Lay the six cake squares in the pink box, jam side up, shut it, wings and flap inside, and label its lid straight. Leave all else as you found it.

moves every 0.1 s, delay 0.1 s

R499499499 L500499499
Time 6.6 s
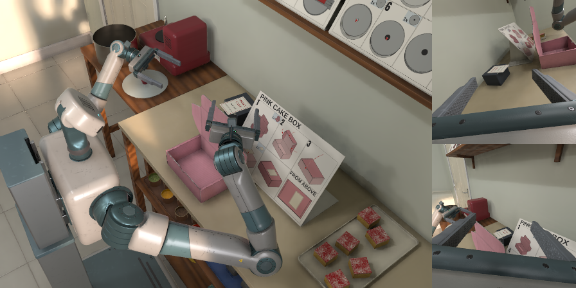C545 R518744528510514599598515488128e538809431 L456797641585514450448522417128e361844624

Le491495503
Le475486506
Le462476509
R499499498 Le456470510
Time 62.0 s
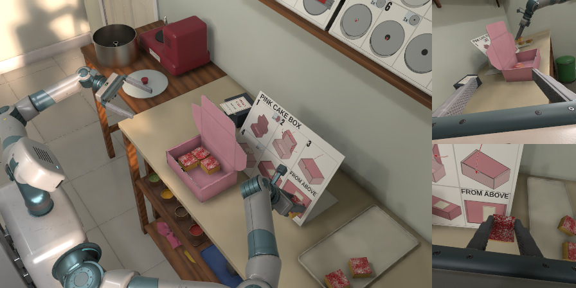C545 R567807480558573537554499416049e525761370 L431797594588514455453522415128e301805579

R432498532e503488543
R433498534500499500500e502488548
R434499535e500488554
R435500537500498500500e497488559
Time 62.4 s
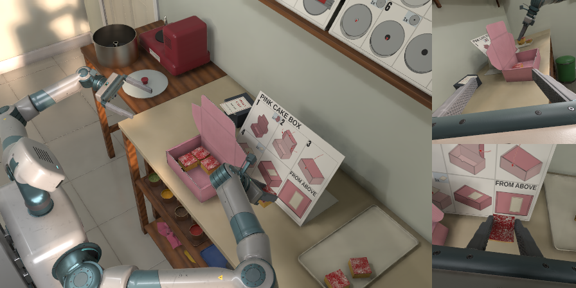C545 R545807491557573537555500416049e526757383 L431797594588514455453522415128e301805579

R436501538e494488563
R437501540
R438502542
R440503543
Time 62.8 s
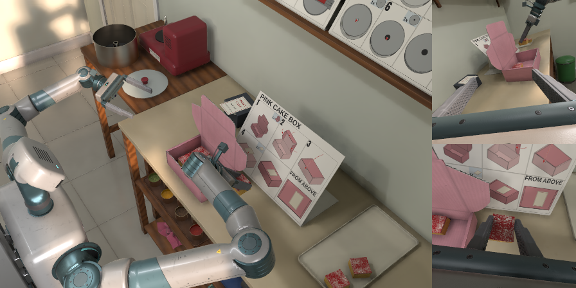C545 R522807505557573538556500417049e524752408 L431797595588514455453522415128e301805579

R442504543500499501500e480496570
R446504542e477496566
R454503536
R463503528
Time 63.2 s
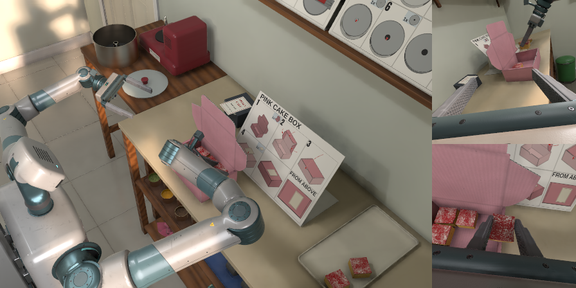C545 R506808518556573538557500418049e519751425 L431797595588514455453522415128e301805579

R477502517
R488501508
hold
hold
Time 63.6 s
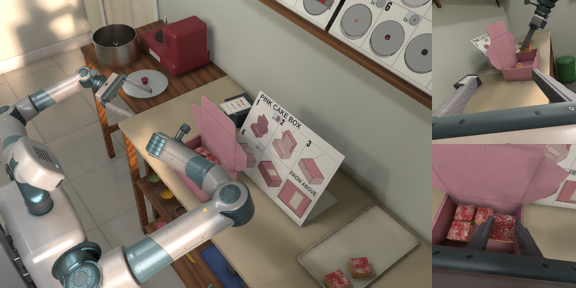C545 R496809526556574538557500418049e514751436 L431797595588514455453522415128e301805579

hold
hold
R500511497
R501524496
R502535495
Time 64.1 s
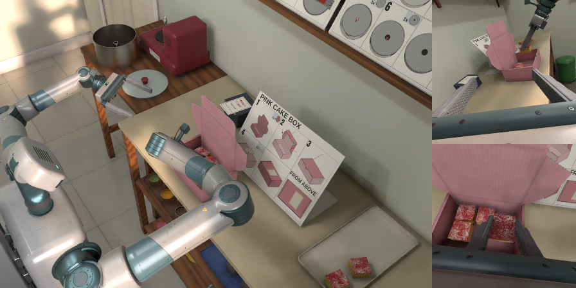C545 R496810526556573539557500418049e514752436 L430797595588514455453522415128e301805579

R502538496
R501537497e503523504
R500535498
R500530498
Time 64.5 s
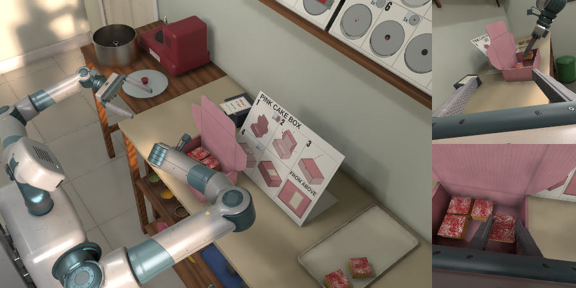C545 R497822525556574538557500418049e516760437 L431797595588514455453522415128e301805579

R500525498
R500516498
R499509499500499499507
R499502499
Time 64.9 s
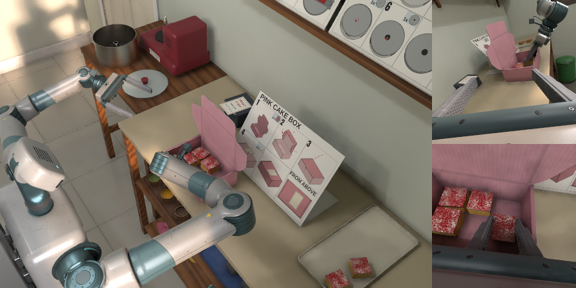C545 R497831525556574539557500418049e516765438 L431797595588514455453522415128e301805579

hold
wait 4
R501499499
hold
hold
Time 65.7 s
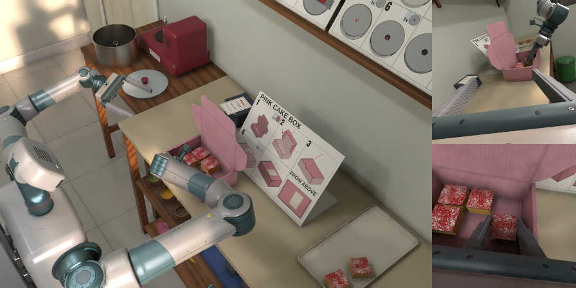C545 R497832525556573539558499418056e516766438 L431797595588514455453522415128e301805579

hold
R499483498501501501500
R499466498e498479497
R496449495e497467494
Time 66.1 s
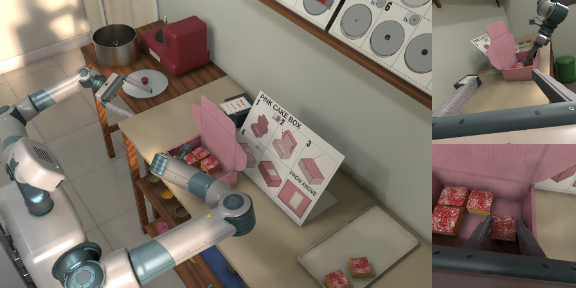C545 R497830525556573539557500418056e516765438 L431797595588514455453522415128e301805579

R494443490500500500503e496463492
R503447478500501500500e502466478
R517457465500502500500e509474463
R533472454500503500500e516485448
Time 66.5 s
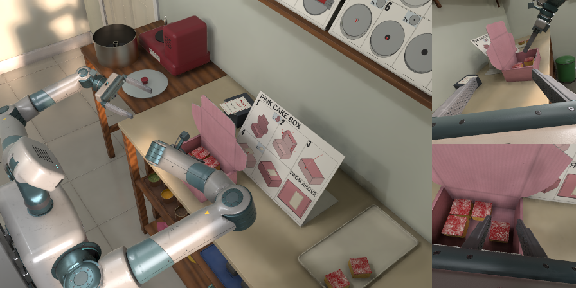C545 R497813521556573539557500418059e516754434 L430797595588514455453522415128e301805579

R542484448500503500505e519495439
R547492447500504500500e519502435
R549497447e517506431
R549500447499504500500e514509432
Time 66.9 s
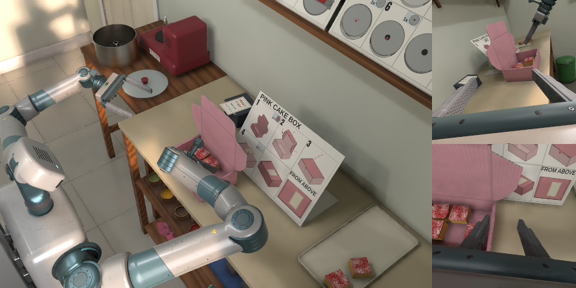C545 R512807503557573537553501415064e523751410 L431797594588514455453522415128e301805579

R550502446499503501504e510511430
R550503446499504501500e507513430
R550504447e503514430
R550504447500503500500e499515432
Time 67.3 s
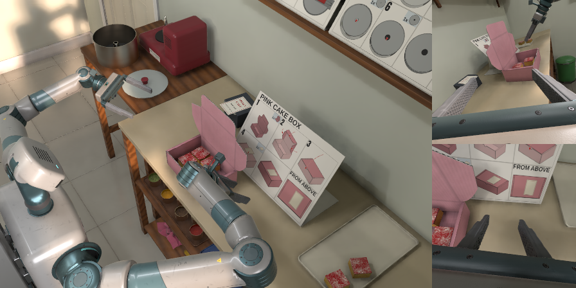C545 R526808488558574534551500414068e526754392 L431797594588514455453522415128e301805579

R550505447500503500504e496516433
R550505447500503500500e493517435
R550506447500503500500e490517439
R550506447500503500500e487515443
